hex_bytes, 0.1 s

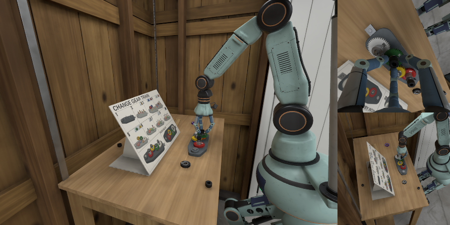R 175 336 783, 0 100 0, 7 0 -100, 29, tips 0 -22 147, 19 11 147, -19 11 147. Base. Camera 404, -1 29 96, 100 2 0

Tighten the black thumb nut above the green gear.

8008008007FA7FF576CB3800800800800800800800800800800800800
